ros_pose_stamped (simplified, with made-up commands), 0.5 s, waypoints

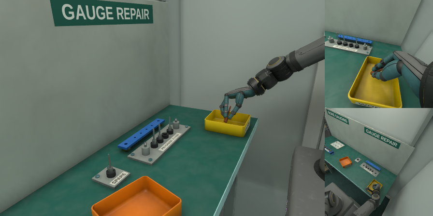R 377 -161 850, 12 56 -82, 98 -21 0, 2, tips 12 30 105, 21 42 106, 6 49 106. Base. Camera 199 552 1142, 48 -80 -35, -86 -51 -3
pose: {position: {x: 0.3768, y: -0.1609, z: 0.8500}, orientation: {x: -0.742, y: -0.598, z: -0.236, w: 0.189}}
gripper: {position: 0.0022}
thumb: {thumb_x: 0.0120, thumb_y: 0.0304, thumb_z: 0.1048}
index: {index_x: 0.0205, index_y: 0.0419, index_z: 0.1055}
middle: {middle_x: 0.0056, middle_y: 0.0485, middle_z: 0.1056}
base: {forward: 0.0000, left: 0.0000, turn_left: 0.000}

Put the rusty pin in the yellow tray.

pose: {position: {x: 0.3763, y: -0.1614, z: 0.8280}, orientation: {x: -0.743, y: -0.598, z: -0.235, w: 0.188}}
gripper: {position: 0.0000}
thumb: {thumb_x: 0.0137, thumb_y: 0.0390, thumb_z: 0.1024}
index: {index_x: 0.0191, index_y: 0.0383, index_z: 0.1045}
middle: {middle_x: 0.0049, middle_y: 0.0420, middle_z: 0.1024}
base: {forward: -0.0001, left: 0.0001, turn_left: 0.000}
